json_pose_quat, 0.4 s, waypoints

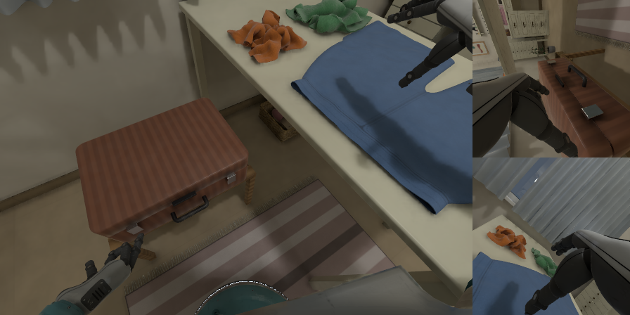R 517 -400 923, 58 0 -82, 82 0 58, 96, tips 15 -12 123, 21 106 124, 4 106 125. L 368 245 612, 74 23 -63, -29 96 0, 72, tips 15 12 123, 15 -105 124, 6 -43 75. Base. Head -14 58. Camera 241 -17 1126, 51 -13 -85, -24 -97 0
{"right": {"position": [0.517, -0.400, 0.923], "rotation": [0.215, 0.675, 0.673, 0.213], "gripper": 0.096, "thumb": [0.015, -0.012, 0.123], "index": [0.021, 0.106, 0.124], "middle": [0.004, 0.106, 0.125]}, "left": {"position": [0.368, 0.245, 0.612], "rotation": [0.426, -0.132, 0.893, 0.064], "gripper": 0.072, "thumb": [0.015, 0.012, 0.123], "index": [0.015, -0.105, 0.124], "middle": [0.006, -0.043, 0.075]}, "base": [0.000, 0.000, 0.000], "head": [-0.245, 1.014]}

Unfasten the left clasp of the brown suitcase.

{"left": {"position": [0.377, 0.244, 0.590], "gripper": 0.062, "thumb": [0.015, 0.009, 0.124], "index": [0.015, -0.096, 0.126], "middle": [0.006, -0.043, 0.074]}}
